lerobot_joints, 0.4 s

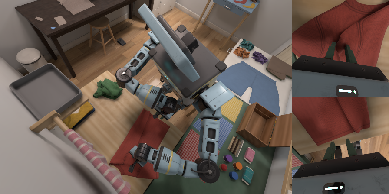R joints 113 -15 -95 107 -96 94 -74, 249 120 846, 2 -9 -100, 27 -96 9, 34. L joints 104 50 -89 103 -110 79 -115, 528 266 783, 13 4 -99, 17 -99 -1, 31. Torso joints 373. Base. Camera 608 267 1709, -36 -32 -87, -82 55 14
{"right_j1.pos": 112.7, "right_j2.pos": -14.8, "right_j3.pos": -95.0, "right_j4.pos": 106.9, "right_j5.pos": -95.8, "right_j6.pos": 93.7, "right_j7.pos": -73.6, "right_grip.pos": 31, "left_j1.pos": 104.0, "left_j2.pos": 49.8, "left_j3.pos": -89.2, "left_j4.pos": 103.0, "left_j5.pos": -109.8, "left_j6.pos": 78.8, "left_j7.pos": -115.0, "left_grip.pos": 28, "t1.pos": 372.8, "forward.pos": 0.0, "left.pos": 0.0, "turn_left.pos": 0.0}

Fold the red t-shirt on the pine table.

{"right_j1.pos": 112.7, "right_j2.pos": -14.8, "right_j3.pos": -95.0, "right_j4.pos": 106.9, "right_j5.pos": -95.8, "right_j6.pos": 93.7, "right_j7.pos": -73.6, "right_grip.pos": 31, "left_j1.pos": 104.0, "left_j2.pos": 49.4, "left_j3.pos": -89.2, "left_j4.pos": 102.9, "left_j5.pos": -109.8, "left_j6.pos": 78.9, "left_j7.pos": -114.8, "left_grip.pos": 11, "t1.pos": 372.8, "forward.pos": 0.3, "left.pos": -0.1, "turn_left.pos": 0.0}
